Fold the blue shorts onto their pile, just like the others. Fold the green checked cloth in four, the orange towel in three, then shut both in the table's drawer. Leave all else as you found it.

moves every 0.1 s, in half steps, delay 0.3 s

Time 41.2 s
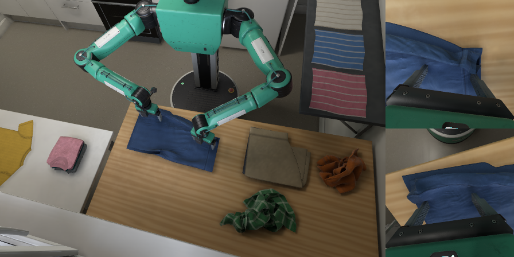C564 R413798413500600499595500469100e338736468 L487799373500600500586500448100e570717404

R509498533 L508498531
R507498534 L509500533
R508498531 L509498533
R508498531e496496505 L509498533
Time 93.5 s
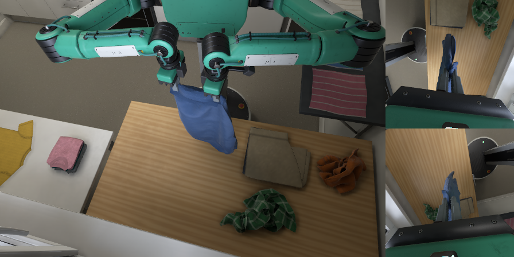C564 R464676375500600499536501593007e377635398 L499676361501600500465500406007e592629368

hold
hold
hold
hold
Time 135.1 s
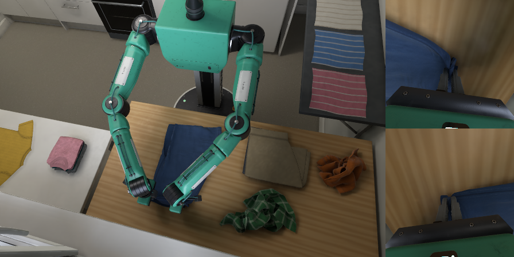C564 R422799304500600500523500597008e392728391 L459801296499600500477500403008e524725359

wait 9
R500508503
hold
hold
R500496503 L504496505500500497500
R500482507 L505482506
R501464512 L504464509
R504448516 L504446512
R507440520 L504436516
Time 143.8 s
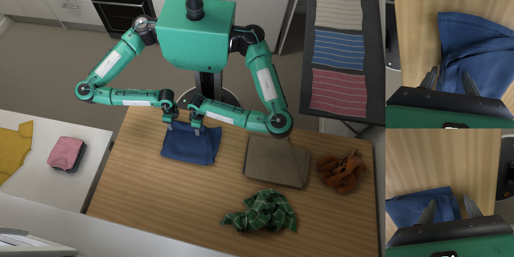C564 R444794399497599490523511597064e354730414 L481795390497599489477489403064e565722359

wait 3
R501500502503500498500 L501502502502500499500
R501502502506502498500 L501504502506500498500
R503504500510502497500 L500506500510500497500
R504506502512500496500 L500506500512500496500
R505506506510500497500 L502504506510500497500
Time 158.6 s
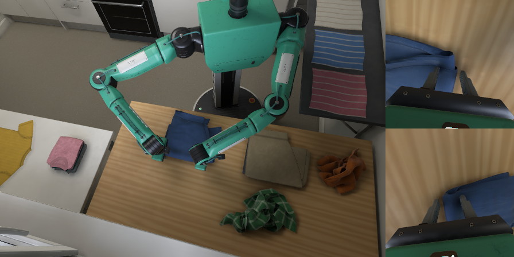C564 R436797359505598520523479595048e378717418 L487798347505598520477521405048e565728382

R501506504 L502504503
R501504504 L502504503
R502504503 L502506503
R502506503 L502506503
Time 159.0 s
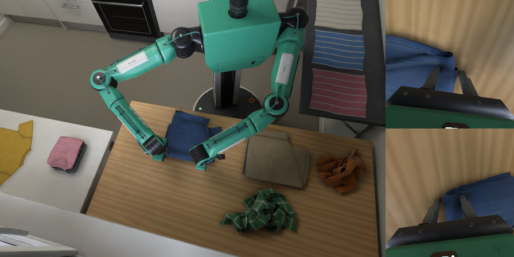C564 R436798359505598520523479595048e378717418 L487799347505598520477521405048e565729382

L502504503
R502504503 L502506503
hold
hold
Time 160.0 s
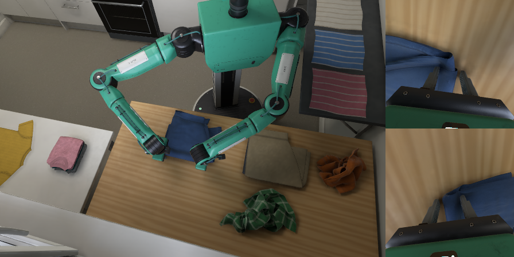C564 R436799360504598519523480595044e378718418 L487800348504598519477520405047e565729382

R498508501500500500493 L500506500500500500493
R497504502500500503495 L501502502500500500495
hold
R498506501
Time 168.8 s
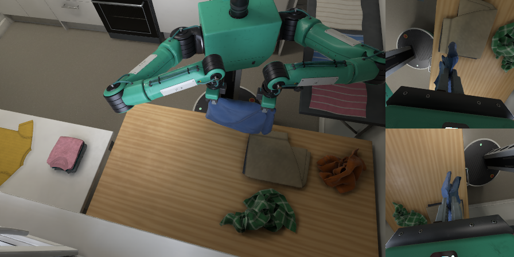C564 R504722387500600500523500597008e413690378 L554723375500600500477500403007e642683392

R562498504 L561498506
R562498507 L561498506
R562498507 L563500506
R560500508 L562500507
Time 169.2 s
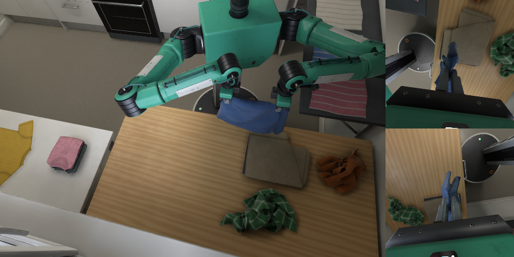C564 R517722387500600500524500597008e426686371 L567723376500600500477500403007e653686399

R559502507 L562500507502500499500
R559502507 L559500507
R560502504 L560502504500500500500e539510544
R561502503 L561502503e542510548
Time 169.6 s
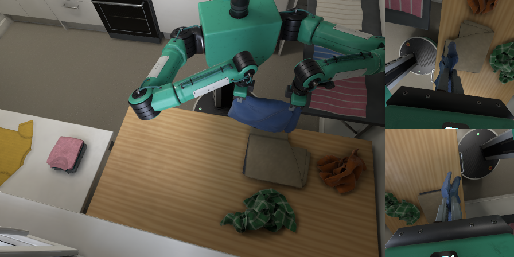C564 R530723388500600500524500597008e440684366 L580724377500600500477500403007e663689407

R560504501 L560502501
R558506498 L558506498
R548514495 L548514495
R537520493 L537520493
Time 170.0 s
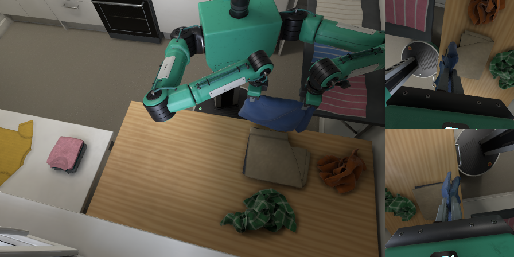C564 R543724389500600500524500597008e453683363 L593725377500600500477500403007e672691417

R522520496e520506498 L521520495
R510516497 L510514497
R503508500 L503506500
hold
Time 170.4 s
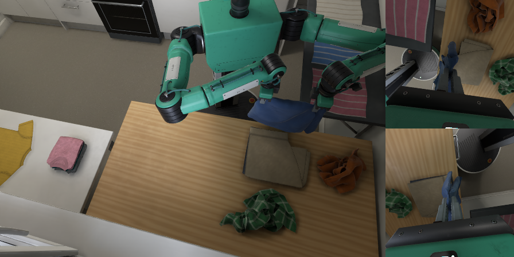C564 R553727388500600500524500597008e464684362 L603729376500600500477500403007e678695424

hold
hold
hold
hold
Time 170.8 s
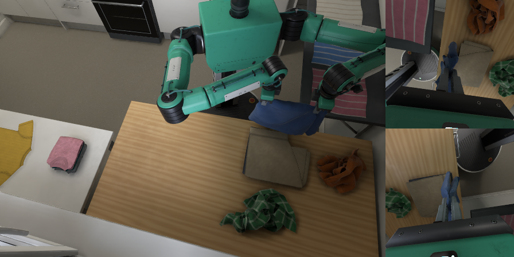C564 R554729387500600500524500597008e465685362 L604730375500600500477500403007e679697425

R495498504 L494498502
hold
hold
hold
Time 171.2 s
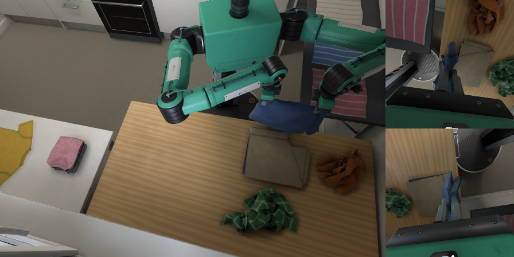C564 R554729387500600500524500597008e465685362 L604730375500600500477500403007e679697426

hold
hold
hold
R495504496 L496504498
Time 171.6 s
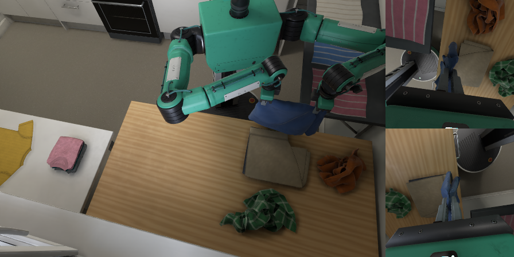C564 R554729387500600500524500597008e465685362 L604730375500600500477500403007e679697425

R493512490 L494512492
R492520486 L492520486
R492526481498498501500 L492524481
R491530477 L491530477
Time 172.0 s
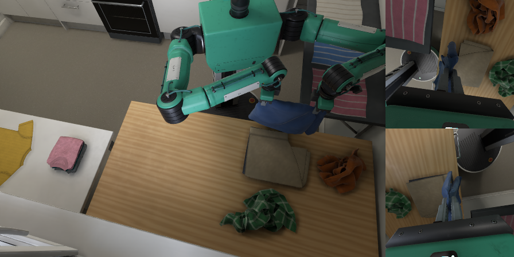C564 R553730387500600500524500597008e465685362 L604731375500600500477500403007e679697425

R491532474 L491532474
R490534473 L491532474e491510484
R491534474 L490532473e491508484
R491532474 L490532473
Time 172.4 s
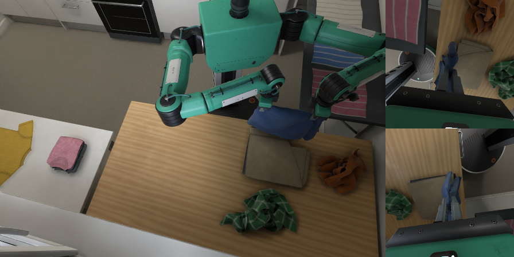C564 R552736382500600500523500597008e463689361 L603737370500600500477500403007e677699422

R490532473 L490532473
R489532471 L490530473500500500500
R490532473502500499500 L490530473
R490530473 L490530473500500500500
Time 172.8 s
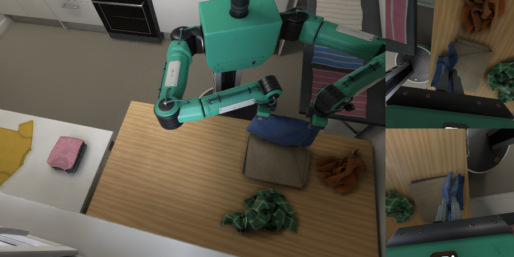C564 R551744376500600500523500597008e460694360 L601745364500600500477500403007e675701419

R490530473502500499500 L489530471502500499500
R489530471502500499500 L492530471
R491530470503500498500 L491528470502500499500
R492530471503500498500 L491528470503500500500
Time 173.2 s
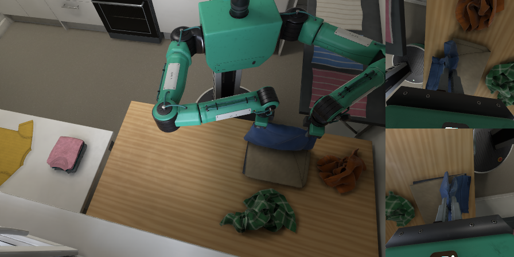C564 R549751370500600501523499597008e457698360 L600752358500600501477501403007e672705415

R492530471504500499500 L489528471504500499500
R491528470504500499500 L490528473503500498500
R491528470504500499500 L491528470503500498500
R489528471503500498500e491516501 L491528470504500499500
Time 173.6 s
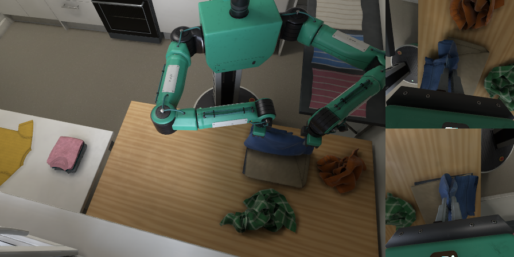C564 R548758363501600504523496597008e455704360 L598759351500600504477504403007e669708410

R491528470503500498500 L491528470504500499500e469510471
R491528470506500498500 L491526470506500498500e470504472
R491526470506500498500 L489524471506500498500
R490524473506500498500 L490524473
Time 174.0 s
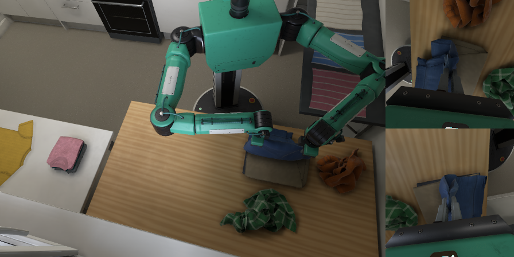C564 R546764356502600507523493597008e453708360 L596765345501600508477508403007e664711405

R492518476 L492518476503500498500
R496514484503500498500 L496514484503500498500
R496508488502500499500 L497508490
R496504495 L496504495
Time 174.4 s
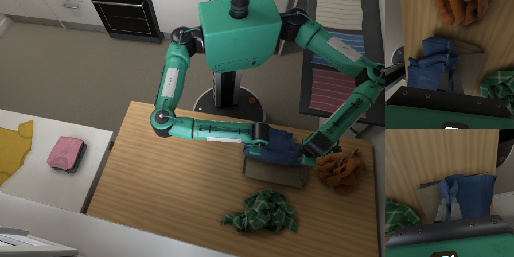C564 R544770350503599512523488597008e452712361 L595771338502599512477512403007e658712400

L497500500500500500500
hold
hold
hold
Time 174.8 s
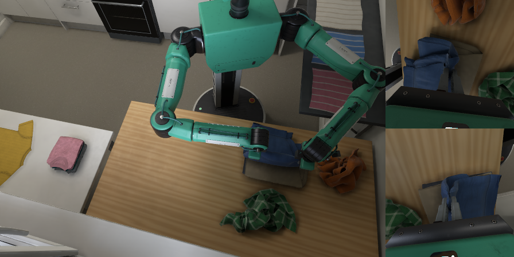C564 R544772348503599513523487596008e451713361 L594773336503599513477513404007e655713397

hold
L501498502
R501498502
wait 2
R498498501502500499500
hold
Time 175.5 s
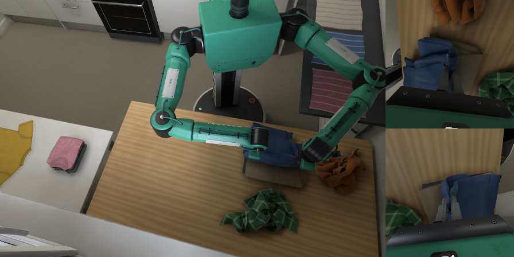C564 R544772348503599513523487597008e451713361 L594773336503599513477513404007e655713397

hold
hold
hold
hold
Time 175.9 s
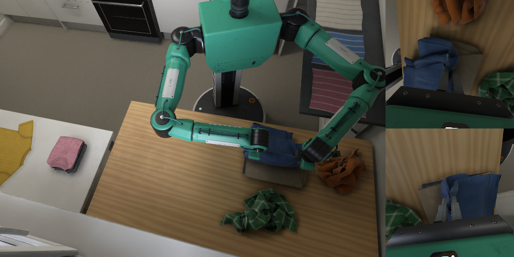C564 R544772347503599513523486596008e451714361 L594773336503599513477513404007e655713397

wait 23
R497500500 L497502500503500500500
R496506495503500500500 L496506495504500499500
R495512489506500498500 L495510489506500498500
R494516485508500497500 L494514485506500498500
R492516481508500497500 L492518481508500497500
R493518483509500499500 L493518480508500497500
R493520483509500499500 L493518480509500499500
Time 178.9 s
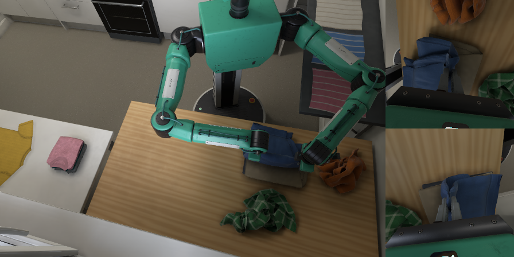C564 R544773346504599516523484596008e452715361 L594774334504599516477516404007e653714396

R494520482510500497500 L494518482510500497500
R493518480510500497500 L493520483510500497500
R493520483512500496500 L493520483510500497500
R493520483512502496500 L493520483512500496500
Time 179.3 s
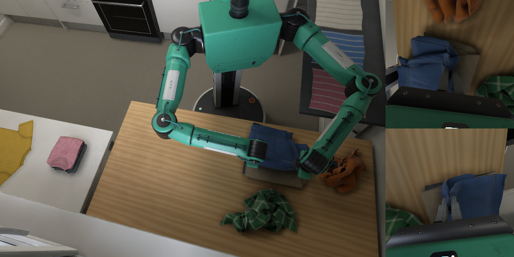C564 R542778342505597522522478595008e452718361 L593779330505597522477522405007e647716391

R493520483512502496500 L493518483512500496500
R493520483512500496500 L493518483512500496500
R494520485513500498500 L496520484512500496500
R495518486513500498500e522510499 L495518486512500496500
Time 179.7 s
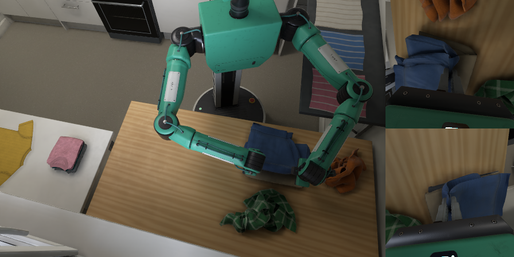C564 R541782338507595530522469592008e453722361 L592783326507595530478531407007e638719387

R496516488510500497500e522512499 L495514489510500497500
R497510490508500497500e517512500 L496508491508500497500
R496508495506500498500 L496506495506500498500
hold
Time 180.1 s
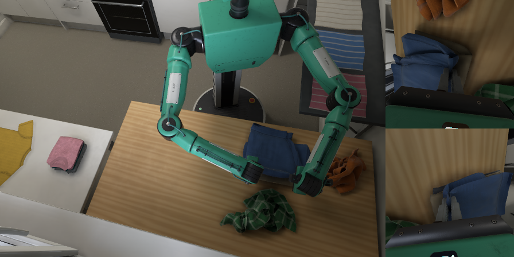C564 R540787334509592539522460589008e456726361 L591788322509592539479540411007e628721383

hold
hold
hold
hold
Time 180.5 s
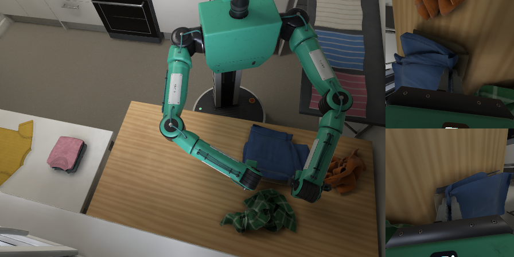C564 R540789332511590543521456587008e458727362 L590790320510590543479544413007e622723381

R498498501500500500530 L500498503500500500531
hold
L500498503
hold
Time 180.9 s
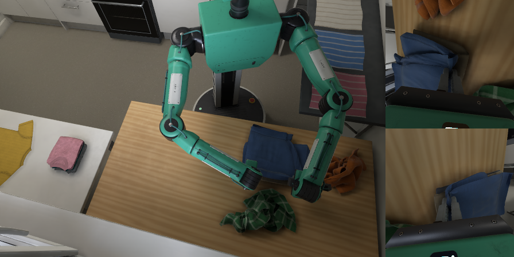C564 R540789332510590543521456587008e458727362 L590790320510590543479544413008e622723381

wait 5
R498490494498500501500 L498490494497500500500
R497480485494500502500 L497480485494500499500
R495468476490500503500 L495466479491500501500
R493460473485500503500 L494456477487500502500
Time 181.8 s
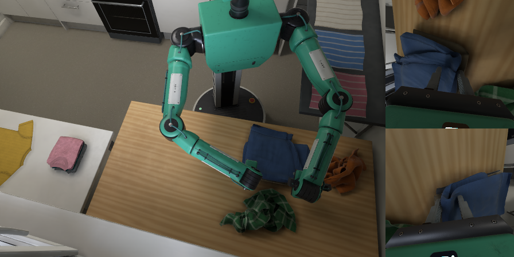C564 R540789332510590543521456587038e458727362 L590790320510590543479544413038e622723381

R487452472484500504500 L492448479484502504500e508468501
R481446474479500505500 L493448483481500504500e516468501
R472446478479500505500 L494446485479500505500e523470505
R466448483479498505500 L492448489479500505500e525476507
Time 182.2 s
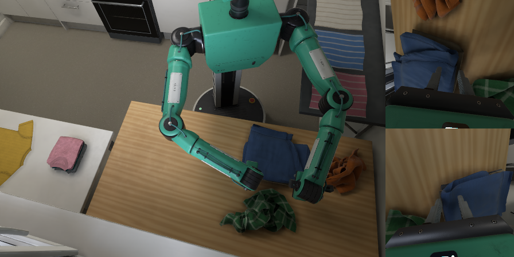C564 R539783328509592537522462590038e458723361 L589784316509592538479539410038e621719380

R457454489479500505500 L493452493479500505500e530480511
R455454493479500505500 L492456496480500507500e530480511
R456460497481500504500 L493462497482500506500
R462466498484500504500 L494468499485500503500
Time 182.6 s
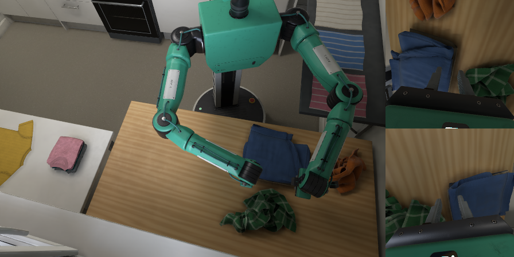C564 R533772322505597523522476595038e452715361 L588773312506597524477525406038e627713382

R470474499488500504500e477478506 L496474501490500503500
R480482502492500503500e482484506 L498482501492500503500
R490492503496500501500e494494502 L500492503
hold
